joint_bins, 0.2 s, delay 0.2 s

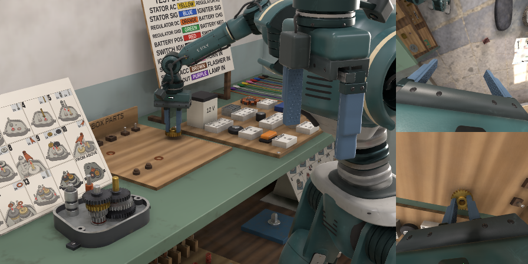R joints 82 107 -112 84 -84 61 -86, 208 -659 43, 0 0 -100, 88 -48 0, 23. L joints 0 123 13 94 125 -99 11, 363 446 418, 0 0 -100, 0 100 0, 110. Torso joints 460. Base. Camera 696 994 635, -31 -89 -33, -95 33 0

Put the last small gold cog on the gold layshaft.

133 126 132 151 115 136 157 0 128 128 128 128 128 128 128 255 129 128 128 128
